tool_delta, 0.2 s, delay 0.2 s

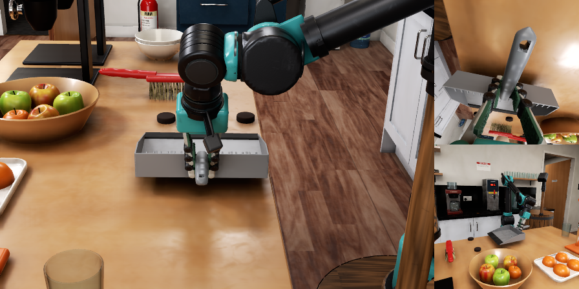R -19 510 1008, -1 92 38, -100 0 -2, 20. Camera 572, 1 42 91, 100 -2 0

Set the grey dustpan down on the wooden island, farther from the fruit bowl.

R508500518500498500480
